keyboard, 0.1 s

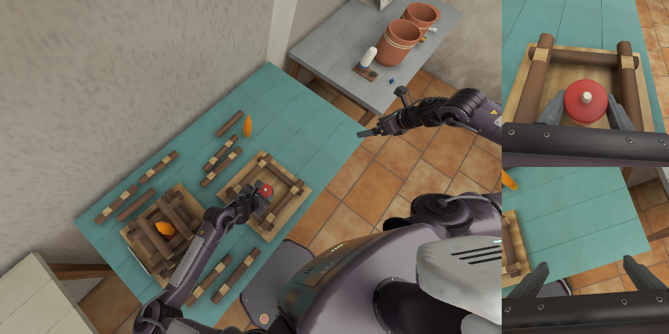R 473 698 462, -28 90 33, 82 4 57, 110. L 100 877 269, 48 69 53, 74 -1 -67, 56. Base. Camera 964, 5 92 39, 100 -5 0

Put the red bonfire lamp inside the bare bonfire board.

L> d3 f2 w5 x10
